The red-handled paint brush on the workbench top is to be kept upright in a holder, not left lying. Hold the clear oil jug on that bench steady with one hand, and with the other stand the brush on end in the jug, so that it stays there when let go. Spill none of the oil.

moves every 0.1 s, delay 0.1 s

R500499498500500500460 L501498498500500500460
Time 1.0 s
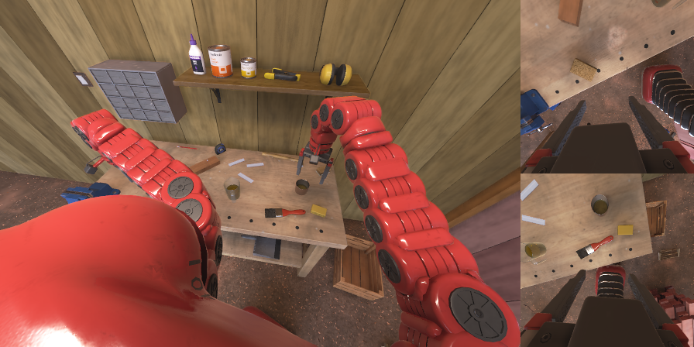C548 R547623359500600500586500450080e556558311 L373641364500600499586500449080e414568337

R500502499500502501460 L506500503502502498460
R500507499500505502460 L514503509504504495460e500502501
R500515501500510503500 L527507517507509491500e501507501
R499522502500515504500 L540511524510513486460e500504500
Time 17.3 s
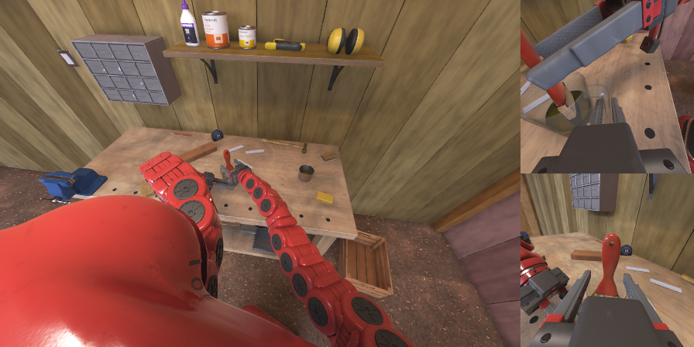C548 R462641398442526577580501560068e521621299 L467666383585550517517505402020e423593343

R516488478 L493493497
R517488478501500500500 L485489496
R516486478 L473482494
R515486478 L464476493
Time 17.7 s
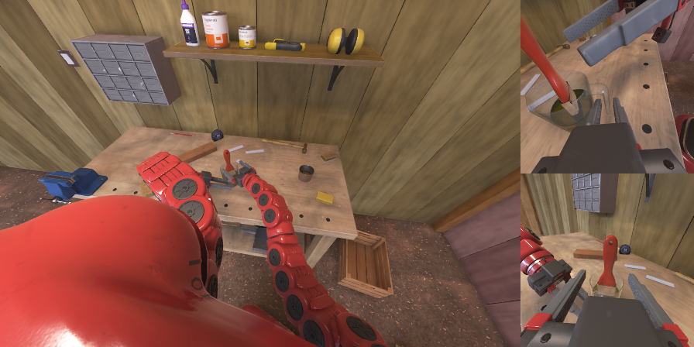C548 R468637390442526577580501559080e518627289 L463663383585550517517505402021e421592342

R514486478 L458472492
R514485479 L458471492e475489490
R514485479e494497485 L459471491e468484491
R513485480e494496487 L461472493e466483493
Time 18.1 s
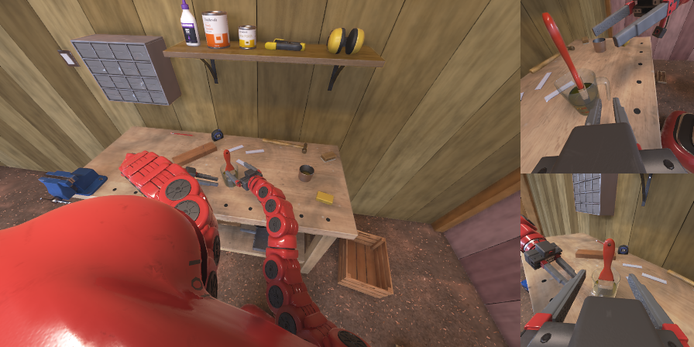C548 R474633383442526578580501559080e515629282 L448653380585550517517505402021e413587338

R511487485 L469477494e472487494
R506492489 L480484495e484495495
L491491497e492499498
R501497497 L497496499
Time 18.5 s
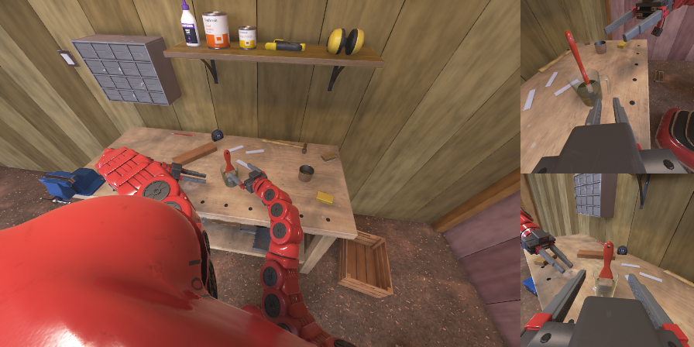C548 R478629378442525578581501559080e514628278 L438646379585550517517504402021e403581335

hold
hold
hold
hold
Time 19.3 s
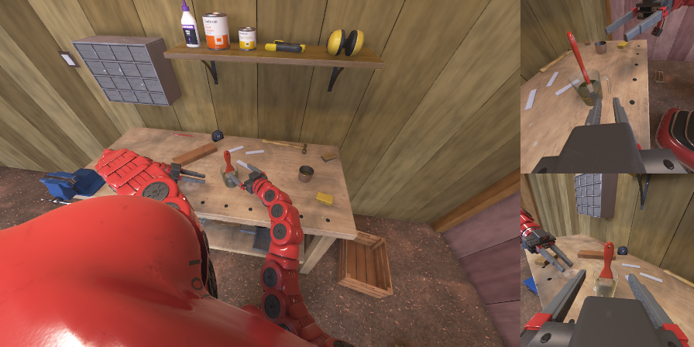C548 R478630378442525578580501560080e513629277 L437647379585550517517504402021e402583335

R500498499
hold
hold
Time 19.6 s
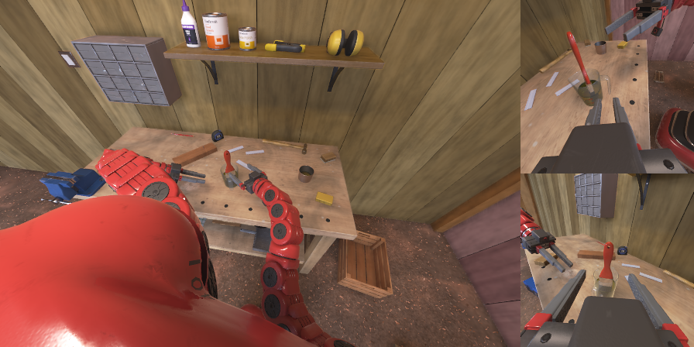C548 R478630378442525578580501560080e513629277 L437647379585550517517504402021e402583335

hold
hold
hold
hold
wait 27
done
